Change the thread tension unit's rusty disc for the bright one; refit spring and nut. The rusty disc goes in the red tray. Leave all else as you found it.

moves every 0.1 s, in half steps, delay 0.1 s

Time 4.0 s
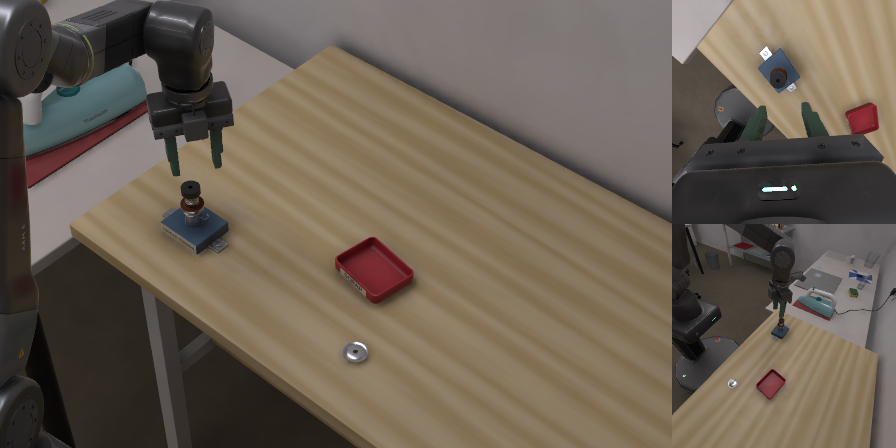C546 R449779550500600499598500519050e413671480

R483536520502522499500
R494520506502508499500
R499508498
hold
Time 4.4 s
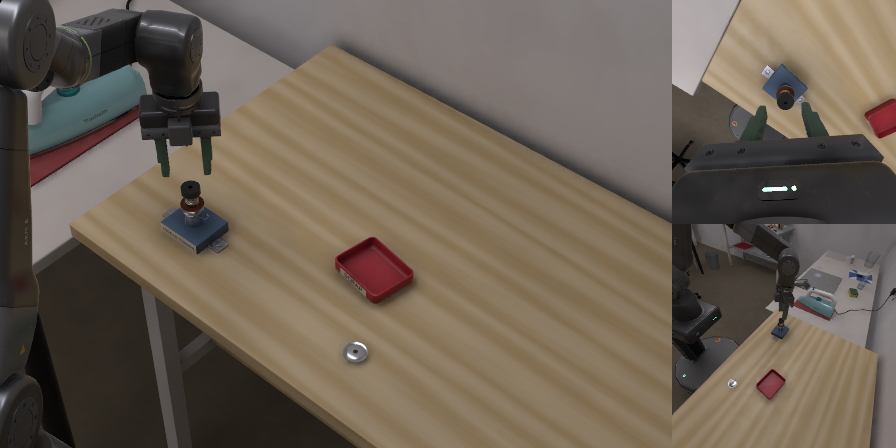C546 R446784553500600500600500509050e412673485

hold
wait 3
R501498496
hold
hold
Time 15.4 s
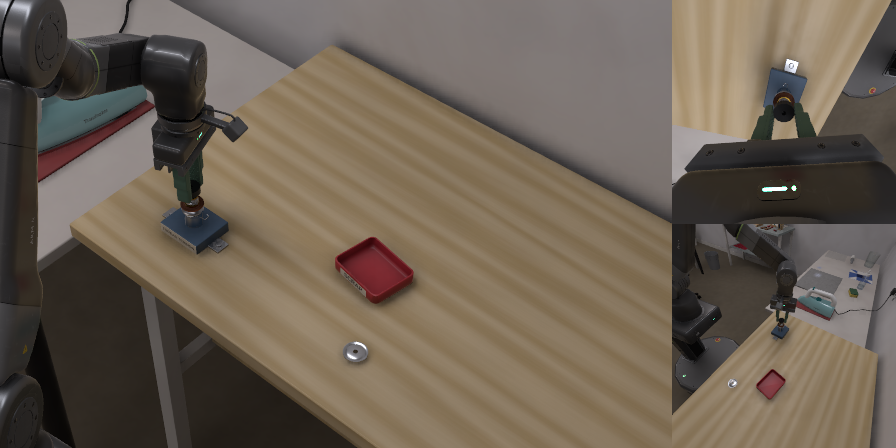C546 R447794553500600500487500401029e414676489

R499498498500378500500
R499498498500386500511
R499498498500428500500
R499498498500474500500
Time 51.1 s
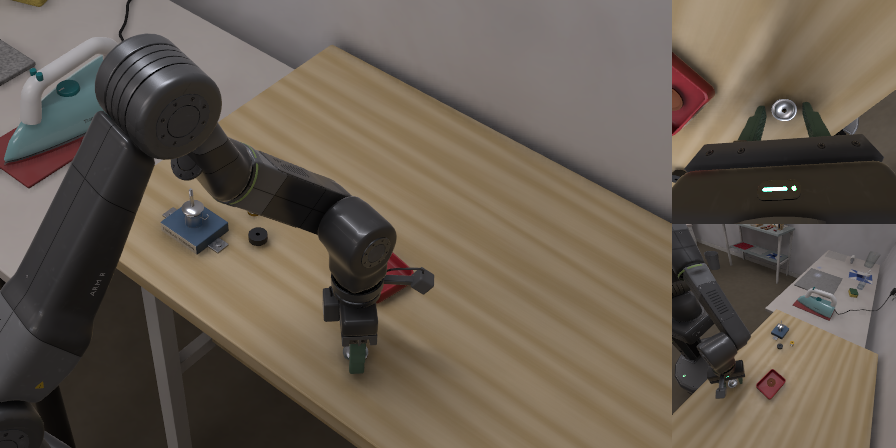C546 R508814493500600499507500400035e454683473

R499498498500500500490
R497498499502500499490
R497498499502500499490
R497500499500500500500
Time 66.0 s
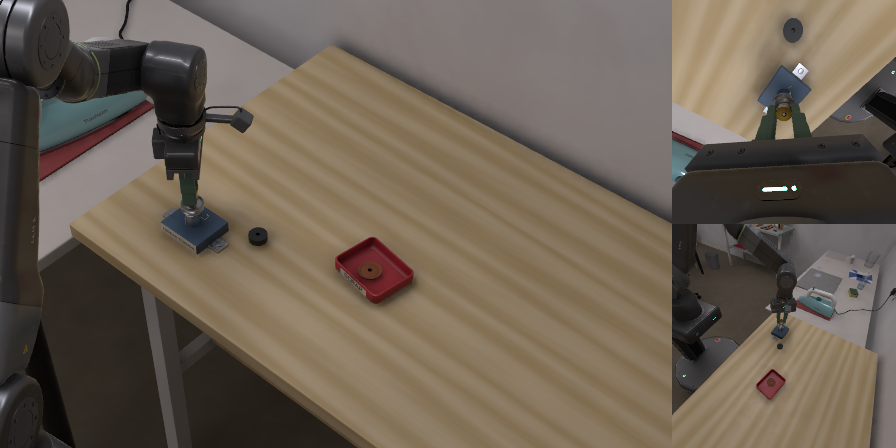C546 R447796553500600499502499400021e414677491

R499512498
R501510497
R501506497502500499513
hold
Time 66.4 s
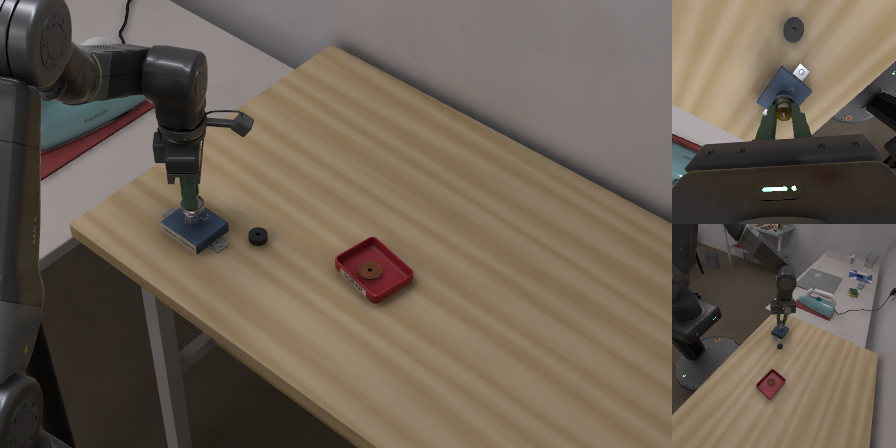C546 R447799553500600500502500400021e414678492

hold
hold
hold
hold
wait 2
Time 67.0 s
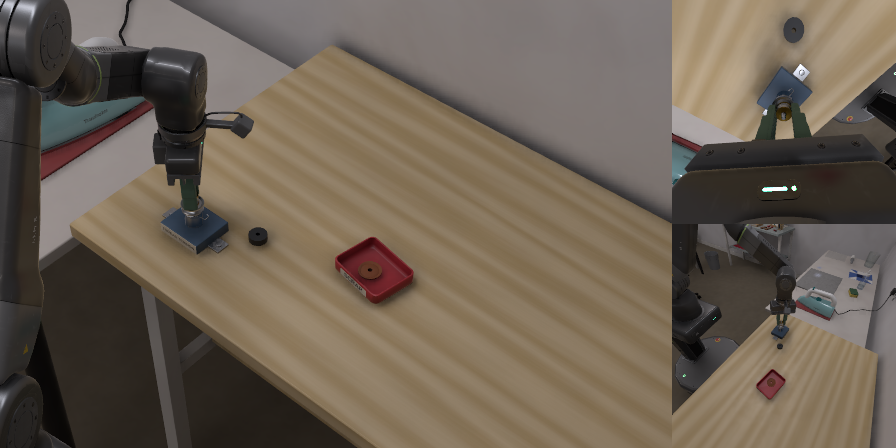C546 R447799553500600500502500400031e414678492

hold
hold
R499474498
R503450497500498500513
R527440491500484500500
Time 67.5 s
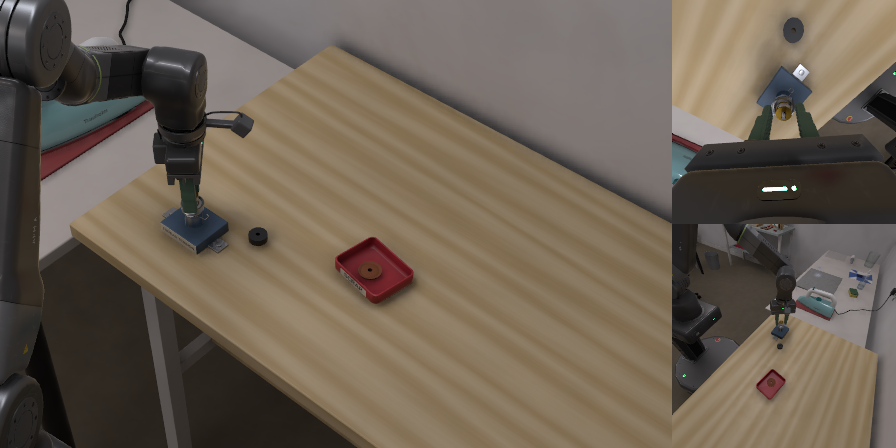C546 R447795553500600500503500400044e414676489

R555452487500466500500
R579482483500452500500
R591518481500444500500
R584552481498448501500
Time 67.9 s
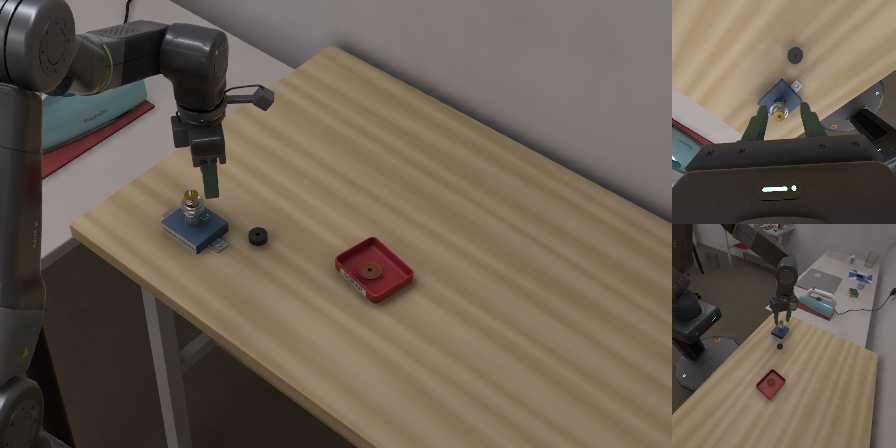C546 R459789550500600500529500404047e421676487

R567568485500458500500
R537568490500474500500
R515556493
R503534497
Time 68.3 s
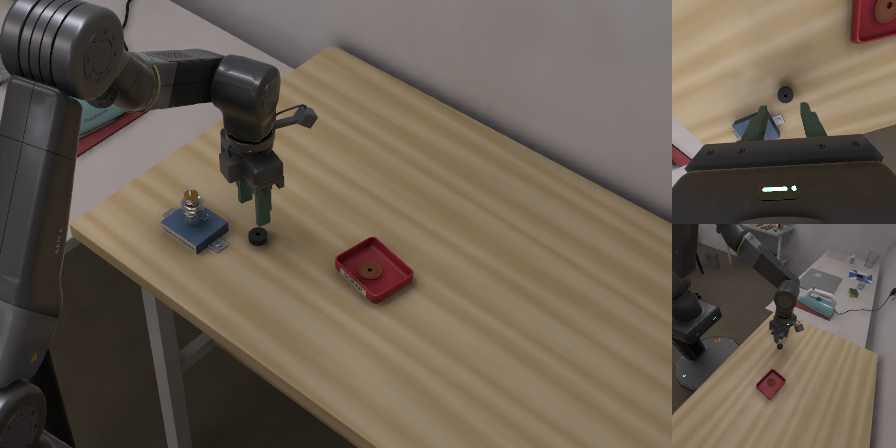C546 R471802548499600499553500415047e428683494

R499516498
R499504498502498499500
hold
hold
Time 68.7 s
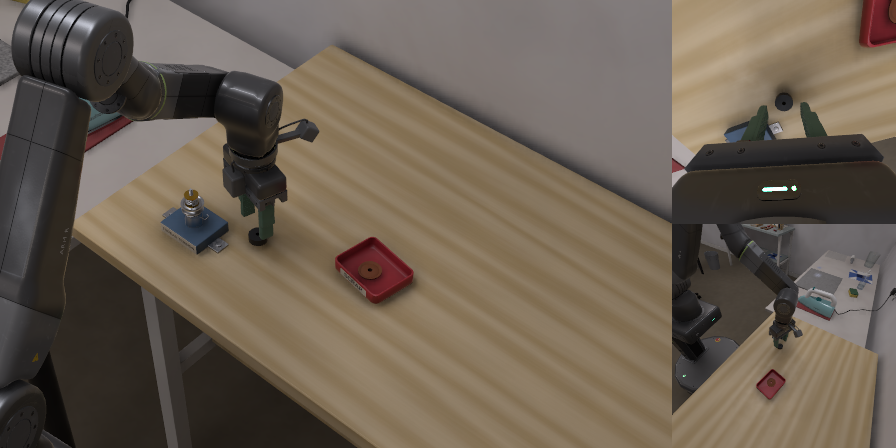C546 R472806548500600500554500416047e429684495

hold
R497514499
R497528499
R499534498
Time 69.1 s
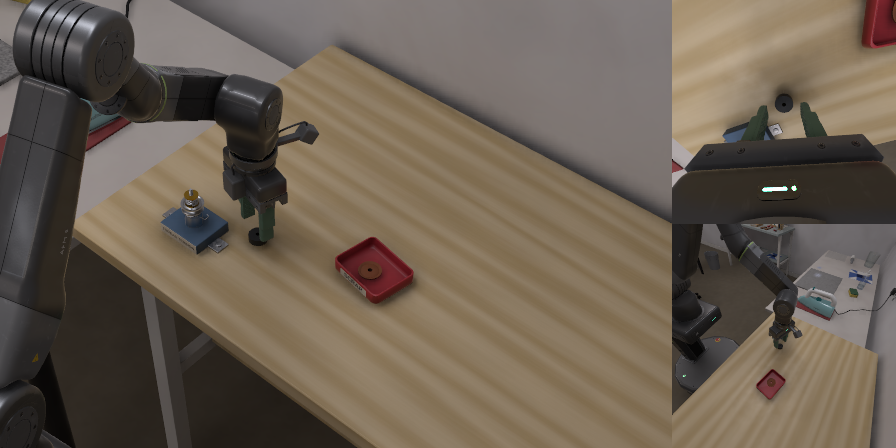C546 R472809548500600500554500416047e430686496

R500530500
R499520498
R499510498
R499502498
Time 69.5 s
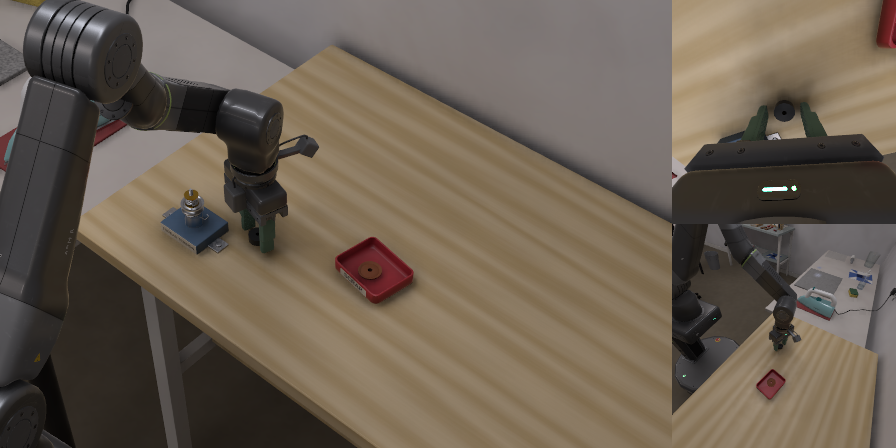C546 R472814548500600500554500416047e431688499

hold
R499498498500500500460
R499498498500500500460
R499498498500500500460
hold
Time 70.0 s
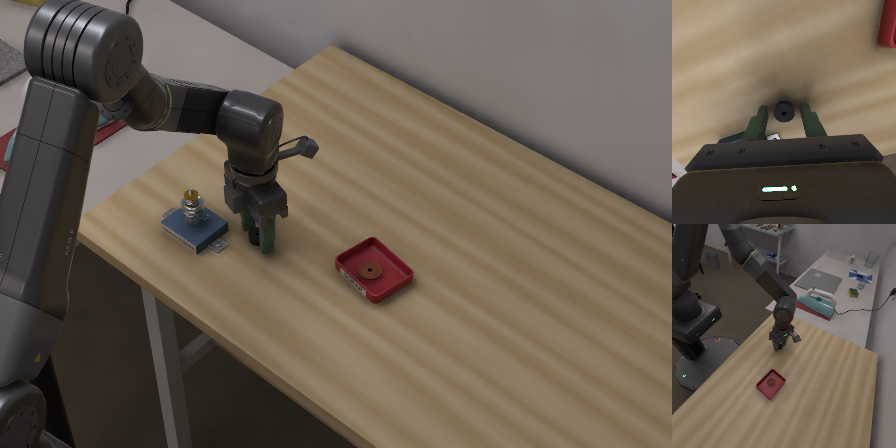C546 R472814548500600500554500416029e431688499

R499498498500500500471
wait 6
R499476498
R497448499
R492420501
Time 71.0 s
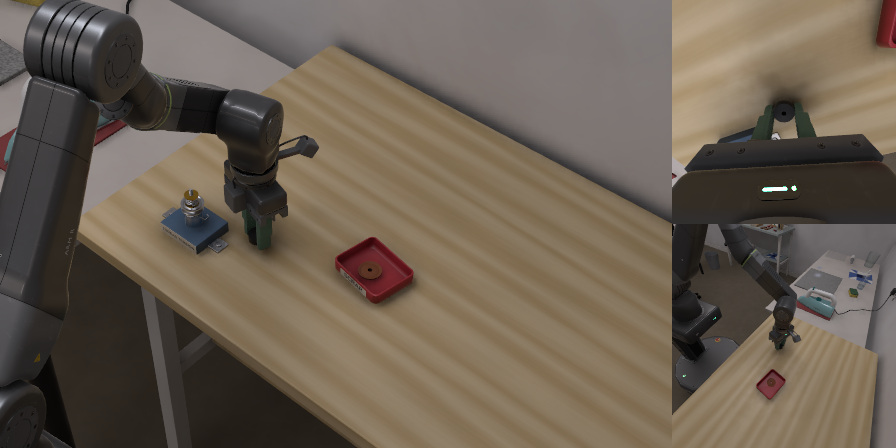C546 R472811548500600500554500416028e430685496

R480406502500496500500
R456410508500490500500
R435424513500486500500
R417446516500482500500
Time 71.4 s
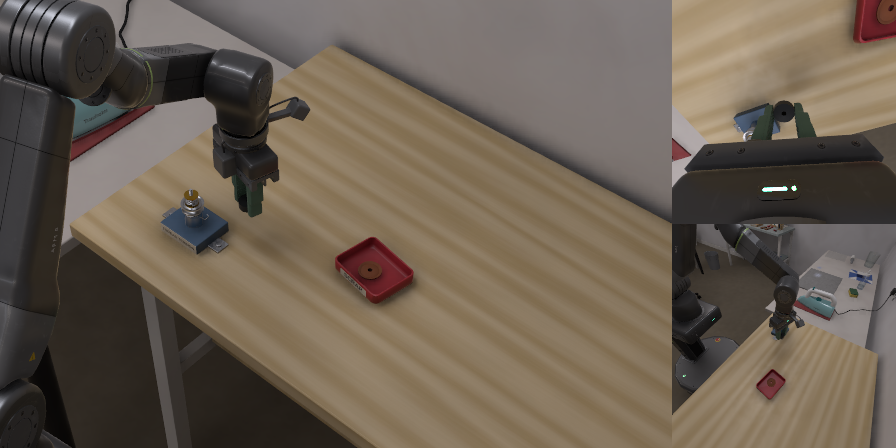C546 R465793549500600500558500418028e421677488

R409468517500480500500
R425494514500484500500
R450514508500490500500
R478518503
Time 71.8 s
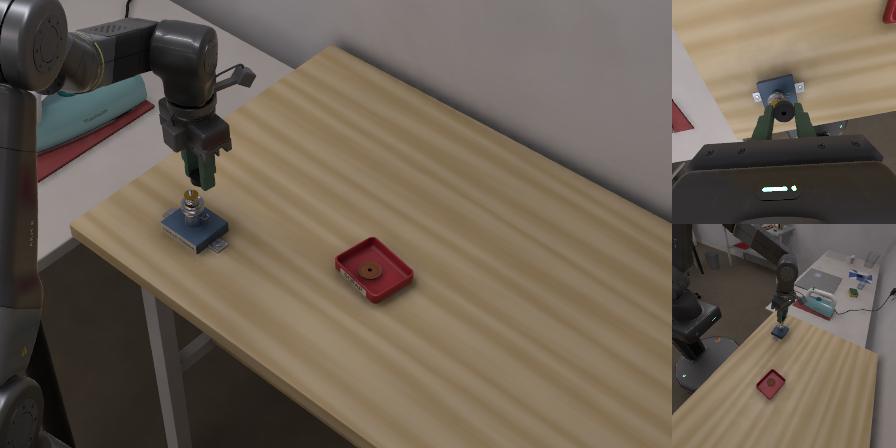C546 R449788552501600500567500426028e413674486

R494512500501498502500
hold
hold
hold
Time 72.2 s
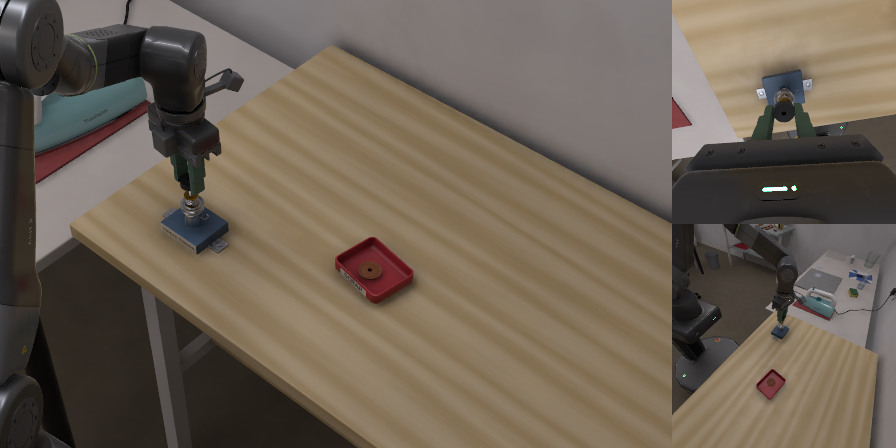C546 R447790553500600500568500427028e413675487

R499504498
R501508497
R501508496
R499506496
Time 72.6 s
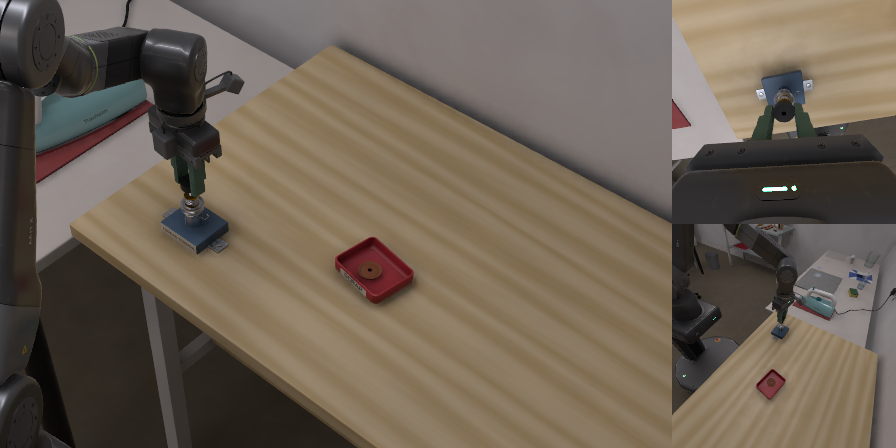C546 R447792553500600500568500427028e414675488

R499506498
R500508500
R499506498
R499504498
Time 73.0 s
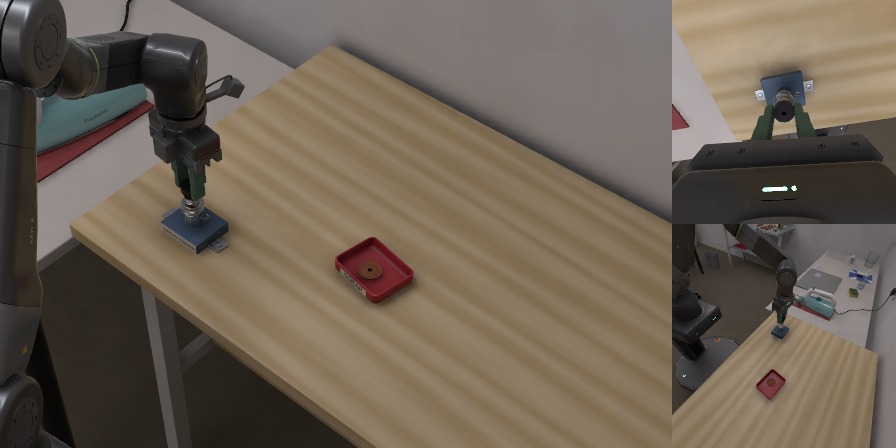C546 R447793553500600500568500427028e414676489

hold
hold
R499502498500550500500
R499500498500600500500
R501500497500620500500
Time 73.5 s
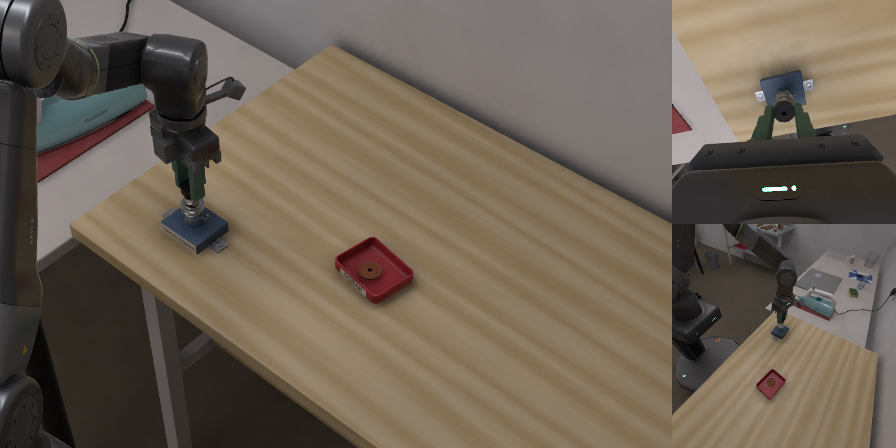C546 R447793553500600500549500413028e414676489

R501500497500622500500
R501500497500622500500
R499500496500622500500
R499500496498622501500
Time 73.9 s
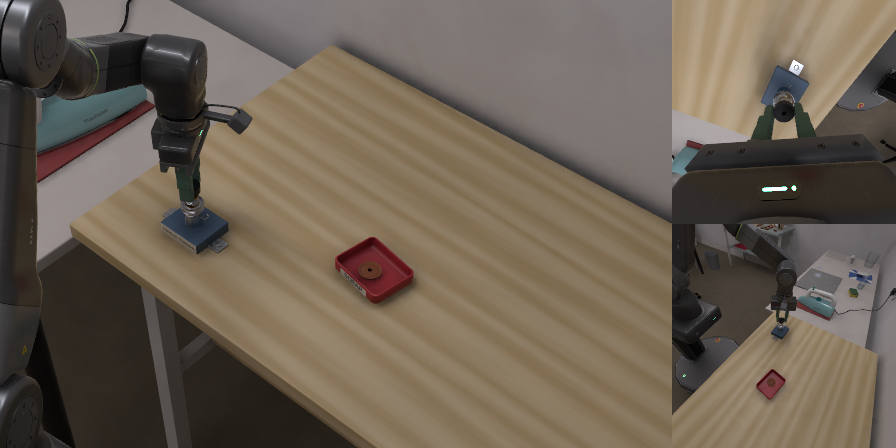C546 R447793553500600500463500407028e414676489

R499500496498622501500
R499500496500622500500
R499500496500622500500
R499500496498622501500
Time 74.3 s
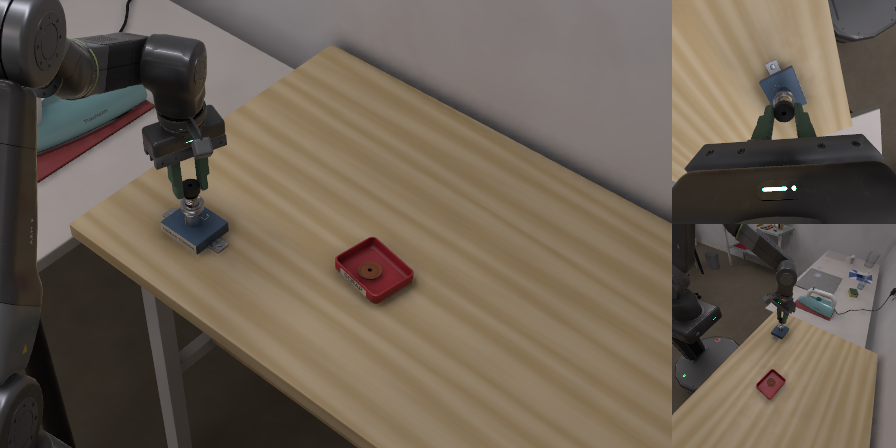C546 R447793553500600500404500471028e414676489

R499500496500622500500
R499500496500622500500
R499500496501622502500
R499500496501622502500
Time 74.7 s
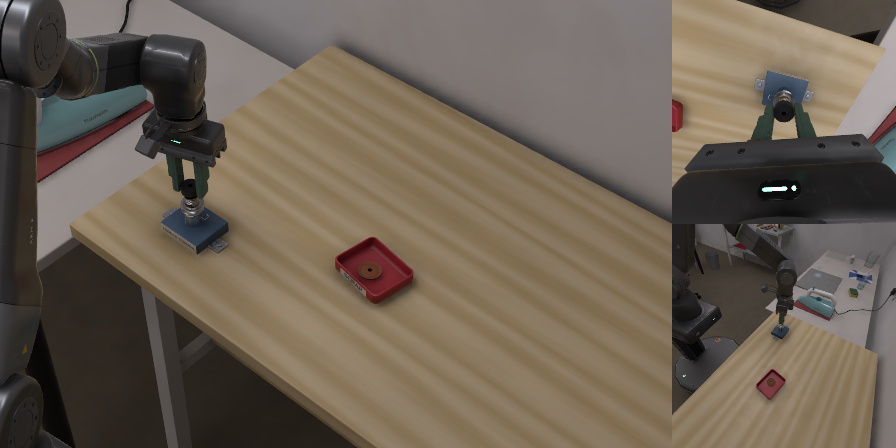C546 R447793553500600500418500557028e414676489

R499500496501622502500
R499500496501622502500
R499500496501622502500
R499500496500622500500
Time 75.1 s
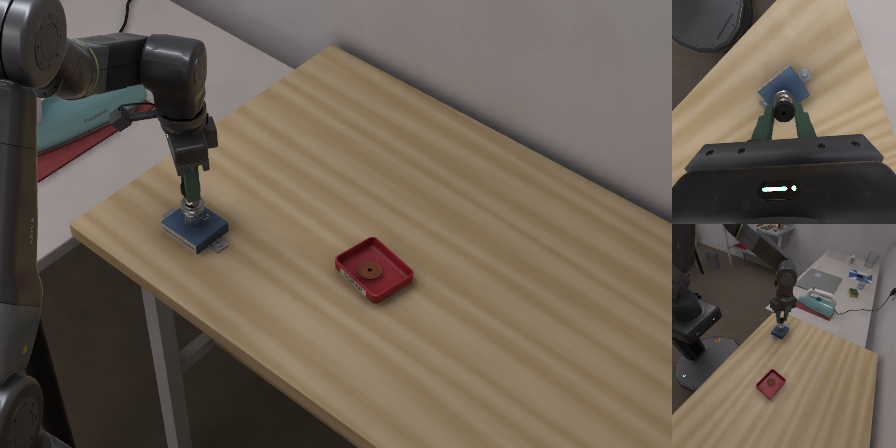C546 R447793553500600500493500600028e414676489

R499500496500622500500
R499500496501622502500
R499500498500622500500
R499500498500622500500
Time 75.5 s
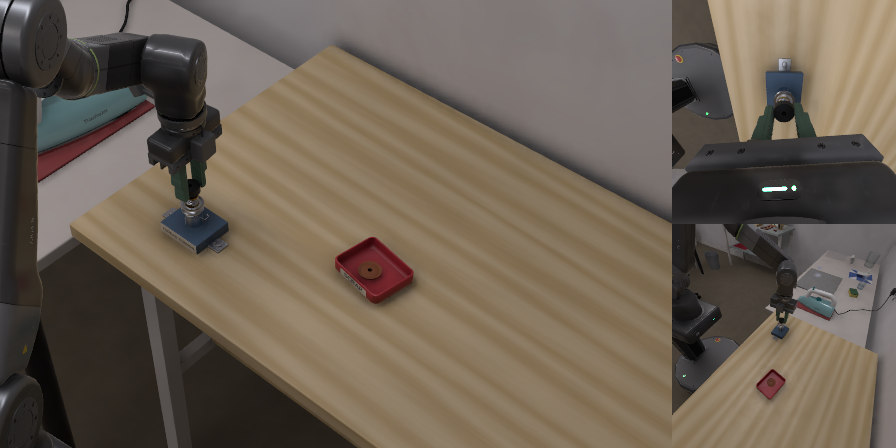C546 R447793553500600500574500568028e414676489

R499500498500614500512
R499500498500572500500
hold
R499500498500504500500
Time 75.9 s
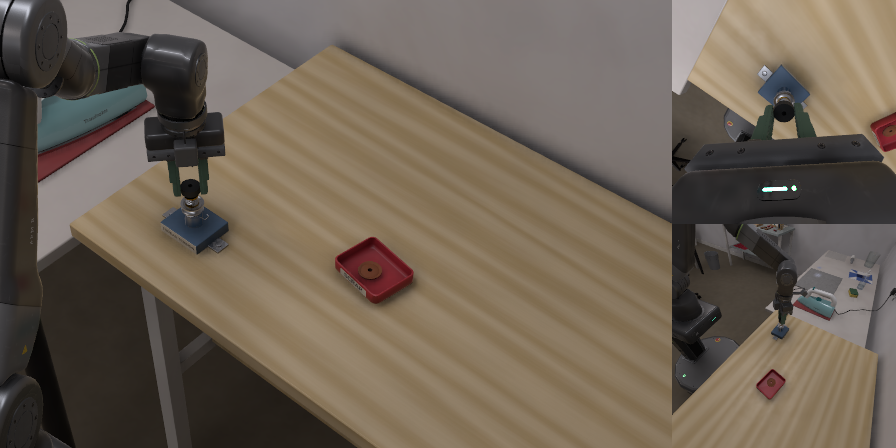C546 R447793553500600500600500509032e414676489

hold
hold
hold
hold
R499498498502450499500
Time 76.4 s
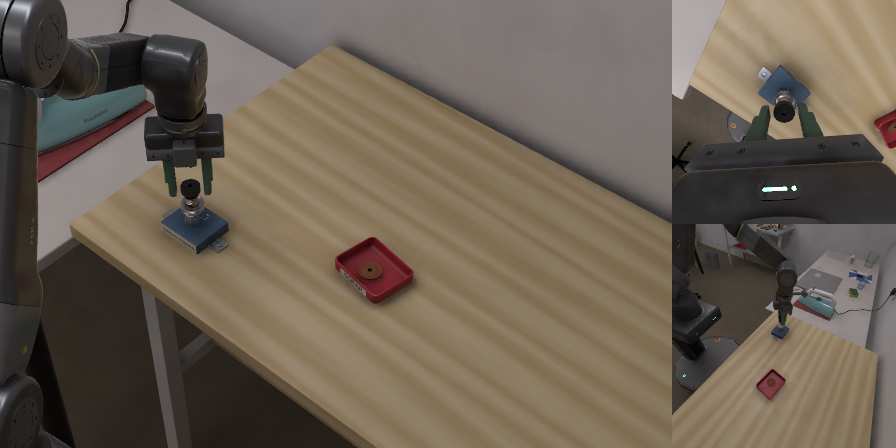C546 R447794553500600499600500509040e414676489

R499498498502400499500
R499498498500380500500
R499498498500380500500
R499498498500378500500
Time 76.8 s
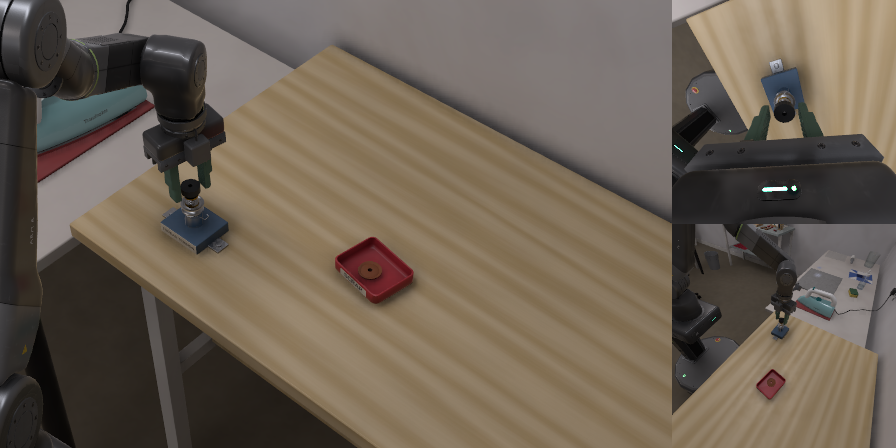C546 R447794553500600500564500577040e414676489

R499498498500378500500
R499498498500378500500
R501498497500378500500
R501498497500378500500
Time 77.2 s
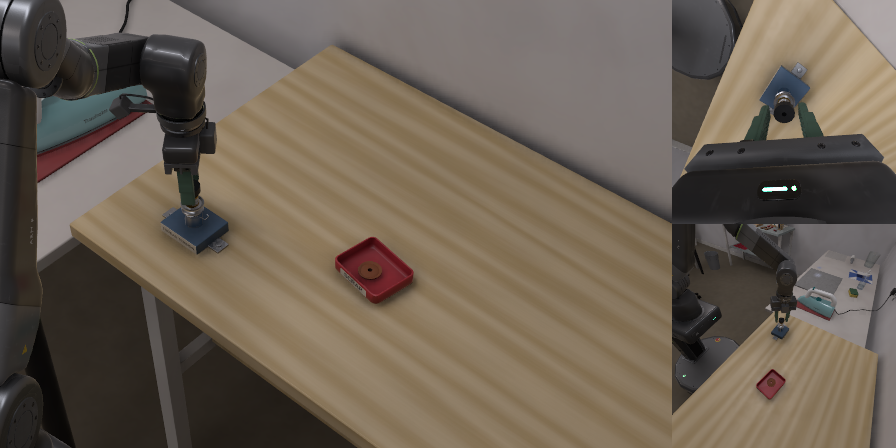C546 R447793553500600500479500598040e414676489

R499498498500378500500
R499500498500378500500
R499500498500378500500
R499498498500378500500
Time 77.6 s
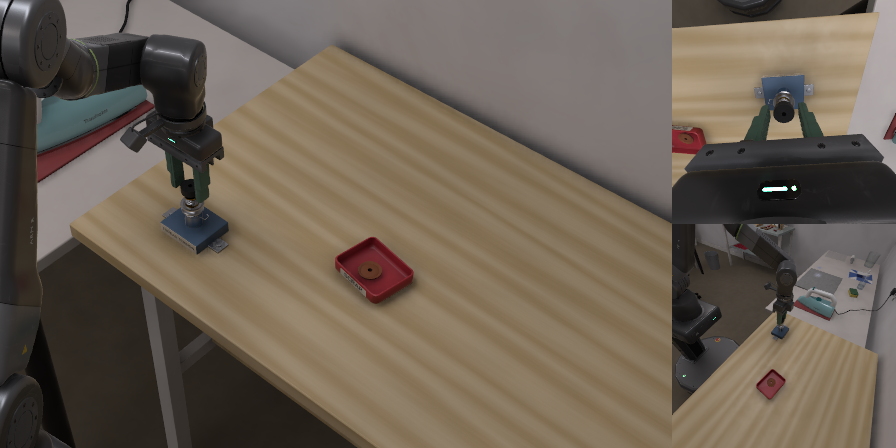C546 R447794553500600500410500545040e414676489

R499498498500378500500
R499498498500380500500
R501498497500380500500
R501498497500378500500
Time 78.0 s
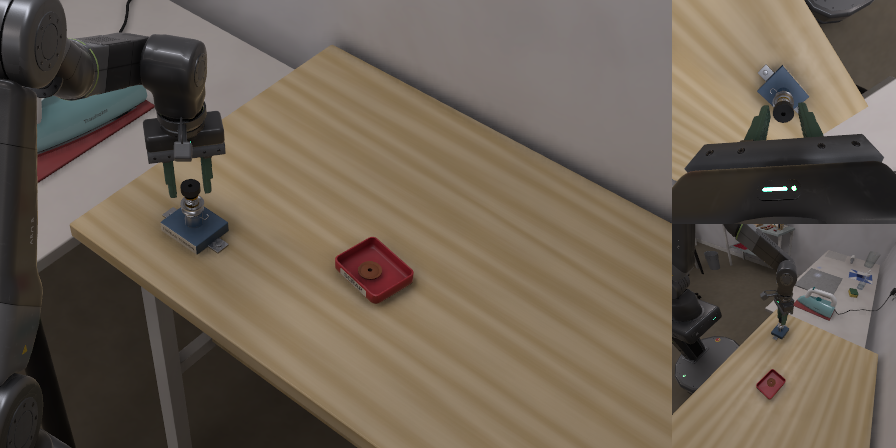C546 R447793553500600500409500459040e414676489

R499498498500378500500
R499500498500378500500
R499500498500378500500
R499498498500378500500
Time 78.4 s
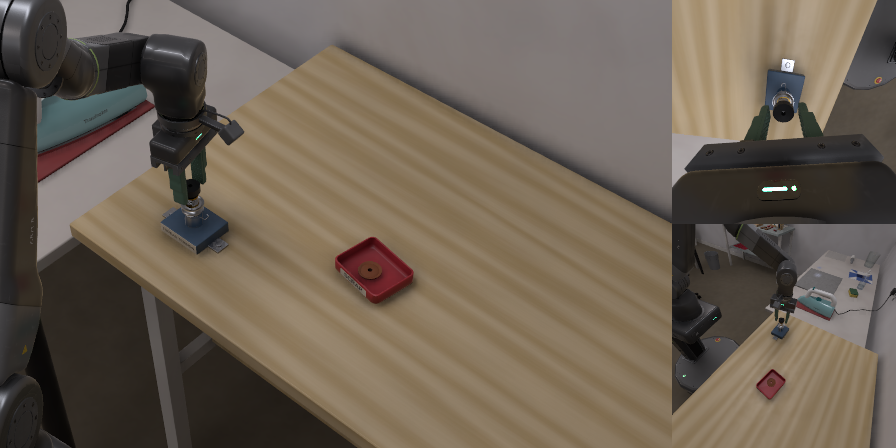C546 R447794553500600499476499403040e414676489

R499498498502386499460
R499498498502428499500
R501498497500474500500
hold
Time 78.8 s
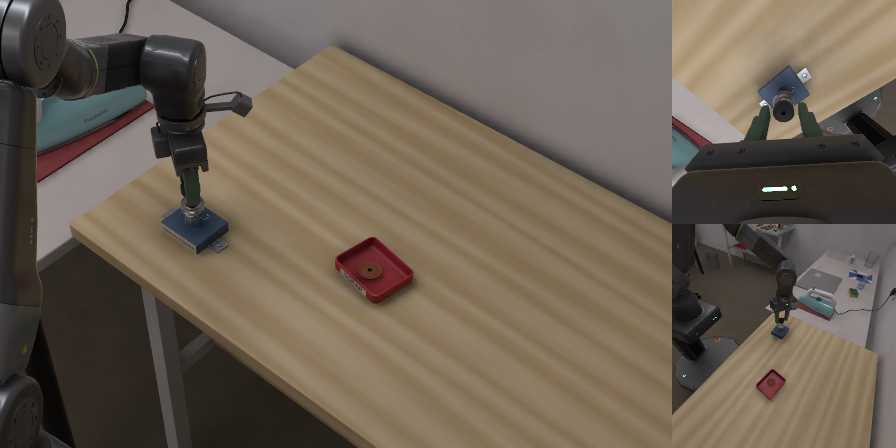C546 R447793553500600500530500405029e414676489

R501500497500500500500
hold
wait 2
R499500498500550500500
R499500498500600500500
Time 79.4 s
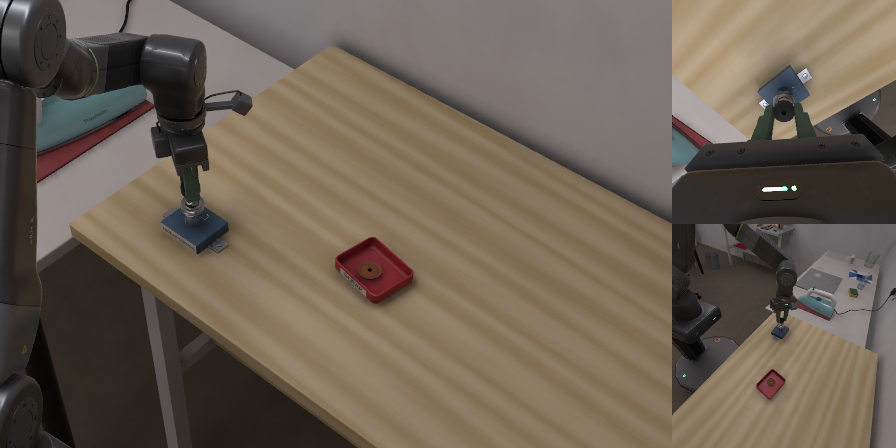C546 R447793553500600500526500404028e414676489

R499500498500620500500
R501500497500620500500
R501500497500622500500
R501500496500622500500
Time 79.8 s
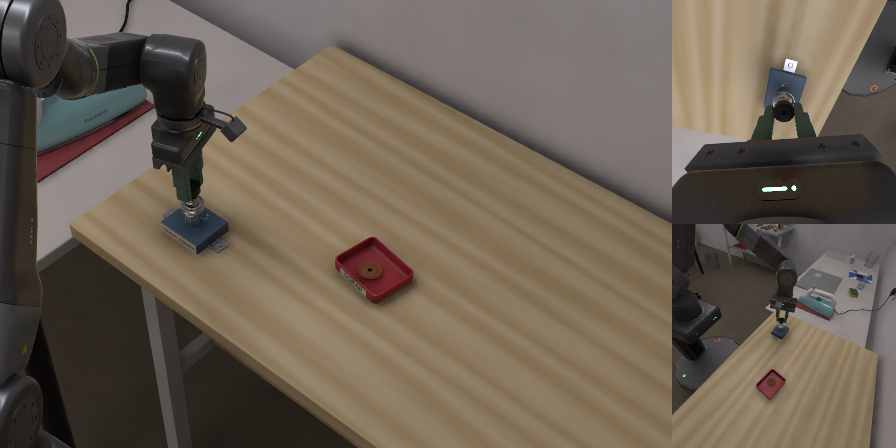C546 R447793553500600500443500418028e414676489

R501500496500622500500
R501500496500622500500
R499500496500622500500
R499500496500622500500
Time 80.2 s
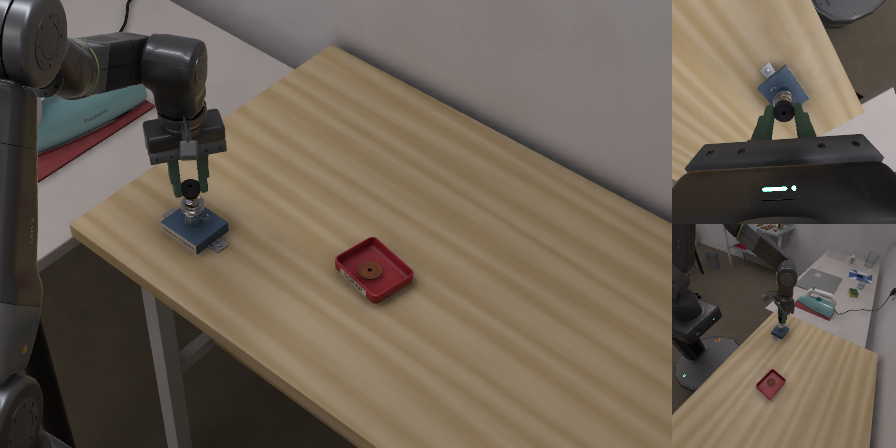C546 R447793553500600500400500493028e414676489

R499500496500622500500
R499500496500622500500
R499500496500622500500
R499500496500622500500
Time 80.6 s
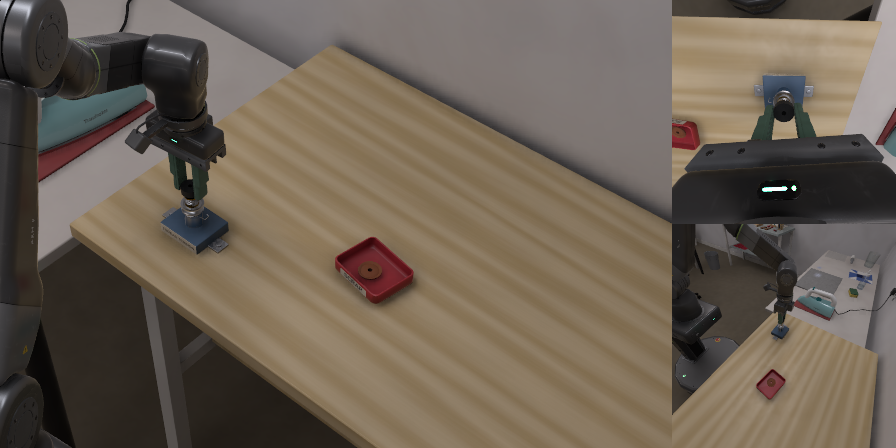C546 R447794553500600500441500581028e414676489

R499500496500622500500
R499500496500622500500
R499500496498622501500
R499500496498622501500
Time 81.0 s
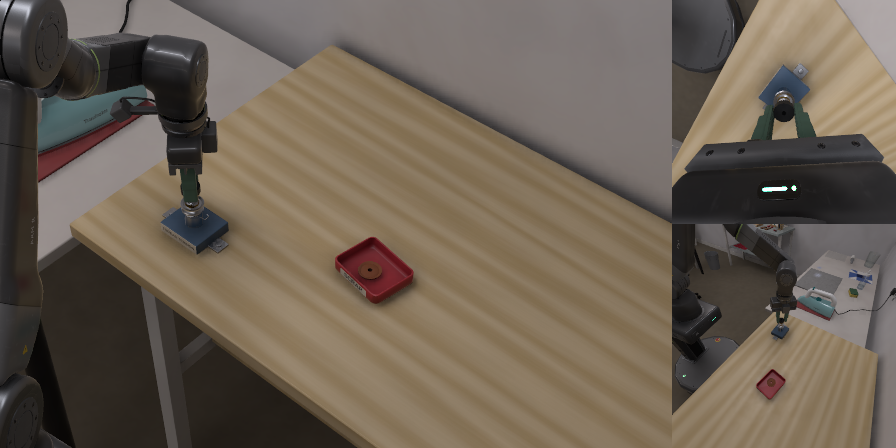C546 R447794553500600501516500599028e414676489

R497500497498622501500
R497500499498622501500
R497500499498622501500
R499500498498612501512
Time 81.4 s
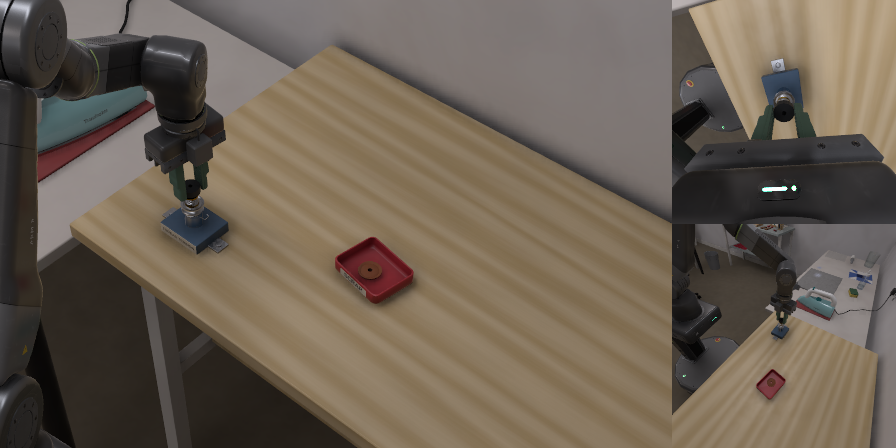C546 R447794553500600500587500549028e414676489

R499500498498572501500
hold
hold
R499498498501500502500
